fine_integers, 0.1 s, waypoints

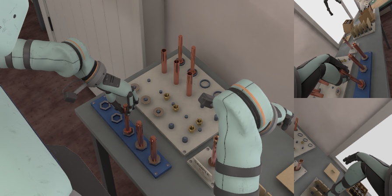R 449 -130 269, 0 0 -100, 100 0 0, 81, tips 13 -10 103, 18 89 104, 3 90 105. L 346 202 98, 5 -13 -99, -75 65 -12, 2, tips 12 -31 104, 21 -45 106, 5 -46 105. Base. Camera 2 -404 998, 35 52 -78, 80 -61 -4
44863,-13039,26869,-22218,-22197,53,8060,1264,-1033,10331,1783,8897,10428,340,8962,10529,34642,20248,9800,13026,-28417,2136,190,1247,-3071,10405,2062,-4489,10559,463,-4554,10497,0,0,0

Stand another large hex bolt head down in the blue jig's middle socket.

44847,-13015,26907,-22220,-22202,37,8060,1258,-1031,10331,1785,8896,10429,337,8960,10529,34650,20173,10336,13023,-28411,2140,24,1292,-4030,10100,1856,-3806,10299,455,-4172,10320,27,-68,2
